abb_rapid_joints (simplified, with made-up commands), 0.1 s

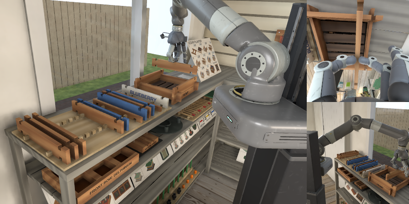R joints 51 56 -52 68 16 90 0, 205 -663 173, 0 1 -100, -59 -81 -1, 5, tips 0 -16 158, 30 96 176, 0 12 160, -30 95 176. Torso joints 791. Base. Camera 434 618 448, -9 -92 -39, -100 7 6
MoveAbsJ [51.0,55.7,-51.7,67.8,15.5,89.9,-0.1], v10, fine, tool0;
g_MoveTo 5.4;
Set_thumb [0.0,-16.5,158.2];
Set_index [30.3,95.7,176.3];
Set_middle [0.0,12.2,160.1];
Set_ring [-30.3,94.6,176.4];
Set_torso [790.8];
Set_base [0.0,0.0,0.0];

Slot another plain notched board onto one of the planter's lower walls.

MoveAbsJ [55.9,58.4,-50.7,61.7,15.3,91.8,-1.2], v300, fine, tool0;
g_MoveTo 0.0;
Set_thumb [0.0,-10.4,154.9];
Set_index [30.3,95.6,176.4];
Set_middle [0.0,2.1,154.4];
Set_ring [-30.3,94.5,176.5];
